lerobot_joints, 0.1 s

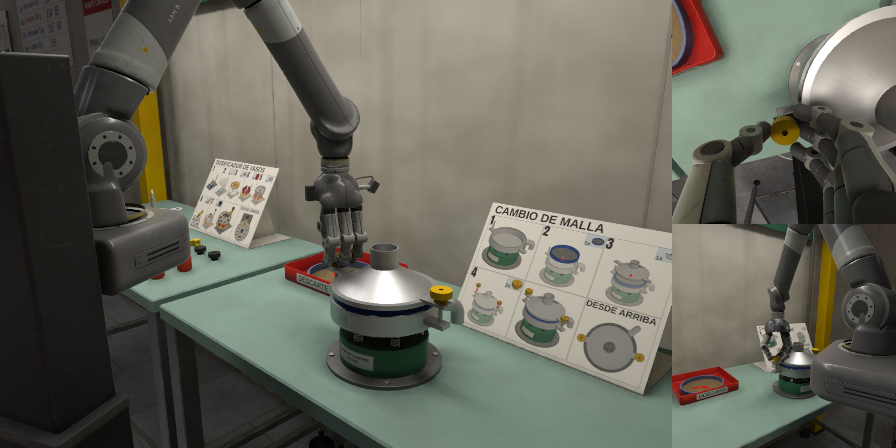R joints 22 26 -9 121 -3 39 87, 452 -225 197, 0 0 -100, -69 -73 0, 34, tips 0 -28 176, 30 20 177, 0 29 178, -30 21 177. Torso joints 865. Base. Camera -536 -652 542, 89 38 -25, 39 -92 -2
{"j1.pos": 22.2, "j2.pos": 26.3, "j3.pos": -8.8, "j4.pos": 120.8, "j5.pos": -2.8, "j6.pos": 39.0, "j7.pos": 87.2, "grip.pos": 23, "thumb_x.pos": 0.0, "thumb_y.pos": -28.5, "thumb_z.pos": 176.3, "index_x.pos": 30.3, "index_y.pos": 20.1, "index_z.pos": 177.2, "middle_x.pos": 0.0, "middle_y.pos": 29.2, "middle_z.pos": 178.3, "ring_x.pos": -30.3, "ring_y.pos": 20.7, "ring_z.pos": 177.1, "t1.pos": 865.3, "forward.pos": 0.0, "left.pos": 0.0, "turn_left.pos": 0.0}

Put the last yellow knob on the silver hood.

{"j1.pos": 15.5, "j2.pos": 26.9, "j3.pos": -16.7, "j4.pos": 121.1, "j5.pos": 3.6, "j6.pos": 39.2, "j7.pos": 110.5, "grip.pos": 25, "thumb_x.pos": 0.0, "thumb_y.pos": -31.2, "thumb_z.pos": 176.3, "index_x.pos": 30.3, "index_y.pos": 23.1, "index_z.pos": 177.2, "middle_x.pos": 0.0, "middle_y.pos": 31.0, "middle_z.pos": 178.3, "ring_x.pos": -30.3, "ring_y.pos": 23.7, "ring_z.pos": 177.1, "t1.pos": 865.3, "forward.pos": -0.1, "left.pos": 0.0, "turn_left.pos": 0.0}
